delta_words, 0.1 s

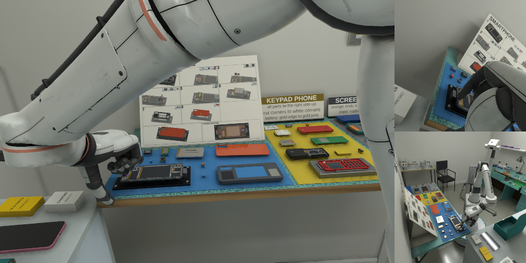R -220 345 526, 5 96 26, 15 -26 95, 46, tips 21 20 177, 21 114 178, 9 62 105, -14 57 94, -30 56 84. Camera 378, -2 39 92, 100 6 0

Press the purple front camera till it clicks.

R right 2 down 4 ccw 2 open 1t500500499i500500500m500500500r500500500l500500500
